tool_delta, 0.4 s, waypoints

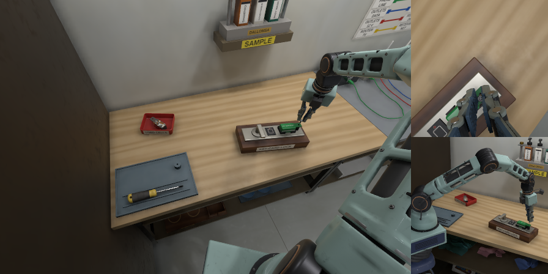R 409 600 594, 8 98 19, 92 0 -39, 9. Base. Head 12 51. Camera 734, 0 78 63, 100 0 0

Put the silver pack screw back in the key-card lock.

R499499503500500500491 B500500500 E499500
